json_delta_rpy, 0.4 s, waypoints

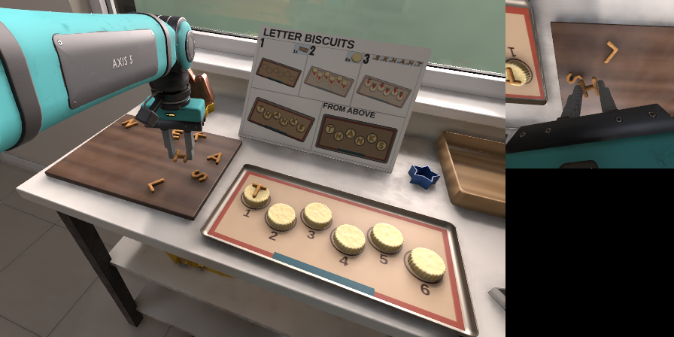R 608 118 81, 0 0 -100, -26 97 0, 29. Camera 204 -164 448, 73 21 -65, 32 -95 4

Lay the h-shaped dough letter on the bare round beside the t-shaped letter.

{"arm": {"position": {"x": -20.8, "y": -150.7, "z": 12.5}, "rotation": {"roll": -0.1, "pitch": -0.1, "yaw": -10.3}, "grip": 0.24}}
